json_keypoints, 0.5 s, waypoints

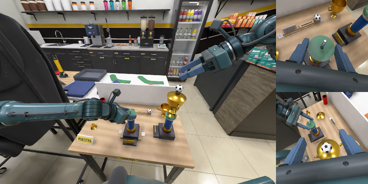R 416 -246 417, 42 64 -64, 84 -54 0, 74. L 452 -30 190, 42 -63 -66, -83 -55 0, 56. Base. Camera 116 -15 560, 81 -14 -57, -17 -99 0
{"right": {"points": [366.3, -323.5, 494.3, 377.0, -220.8, 417.3, 455.7, -271.9, 417.3]}, "left": {"points": [401.3, 45.5, 268.3, 419.9, -50.9, 189.4, 483.5, -8.5, 189.7]}, "base": [0.0, 0.0, 0.000]}

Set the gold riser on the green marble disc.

{"right": {"points": [366.3, -323.4, 494.2, 377.5, -220.8, 417.2, 455.5, -271.7, 417.1]}, "left": {"points": [401.5, 45.5, 259.7, 413.5, -55.4, 180.9, 490.4, -4.1, 181.2]}, "base": [0.0, -0.3, 0.000]}
